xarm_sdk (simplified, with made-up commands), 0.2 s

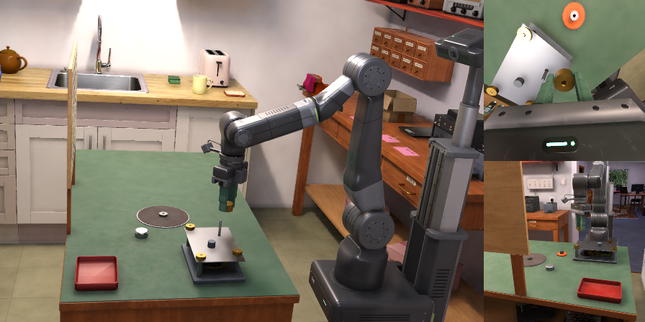R 465 -34 139, 0 0 -100, -64 -77 0, 32. Base. Camera 733 1509 798, -18 -93 -32, -98 15 10
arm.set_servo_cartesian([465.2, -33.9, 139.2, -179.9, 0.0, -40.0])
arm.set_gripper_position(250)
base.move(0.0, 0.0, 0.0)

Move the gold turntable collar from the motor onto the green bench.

arm.set_servo_cartesian([447.9, -68.9, 107.8, -179.9, 0.0, -60.6])
arm.set_gripper_position(146)
base.move(-0.2, 0.0, 0.0)
